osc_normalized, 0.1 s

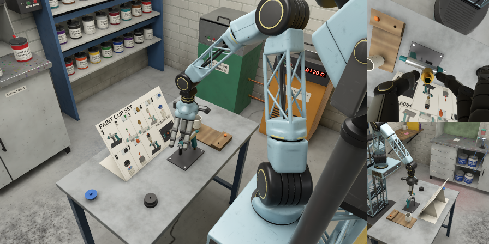R 568 -169 185, 0 0 -100, -35 94 0, 39, tips 0 -32 176, 30 123 159, 0 30 178, -30 125 157. Base. Camera -54 656 1064, 48 -62 -62, -78 -63 2

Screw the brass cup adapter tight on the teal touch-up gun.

[0.005, -0.005, 0.001, -0.002, -0.007, 0.263, 0.50, 0.000, 0.000, 0.000, 0.000, 0.000, 0.000, 0.000, 0.000, 0.000, 0.000, 0.000, 0.000, 0.000, 0.000, 0.000]
